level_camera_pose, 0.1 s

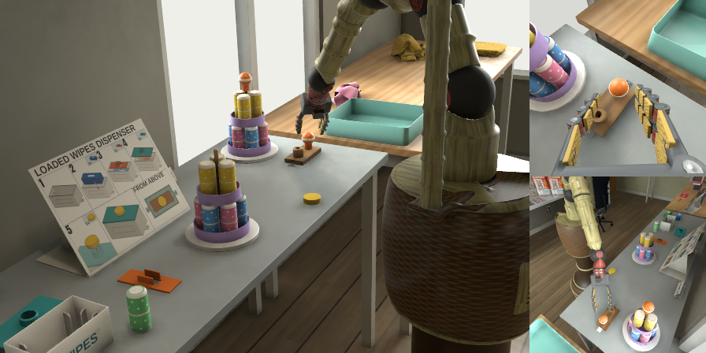R 113 792 2242, -11 77 63, 99 0 17, 62. Camera 901, -2 39 92, 100 5 0
R528698810489577563599500517062

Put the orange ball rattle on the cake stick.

R527706817490576564599500516039
